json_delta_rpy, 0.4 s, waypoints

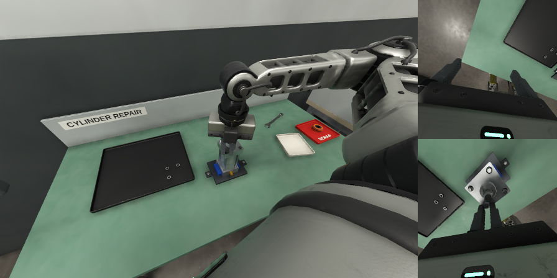R 308 -241 155, 0 0 -100, -65 -76 0, 13. L 395 257 253, 0 0 -100, 0 -100 0, 110. Base. Head -33 45. Camera 108 -45 477, 59 -39 -71, -54 -84 0

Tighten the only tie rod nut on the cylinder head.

{"right": {"position": {"x": 0.3, "y": 0.2, "z": 0.0}, "rotation": {"roll": 0.1, "pitch": 0.0, "yaw": -0.5}, "grip": 0.25}, "left": {"position": {"x": 0.1, "y": 0.2, "z": -0.1}}, "head": {"pan": 0.1, "tilt": 0.0}}
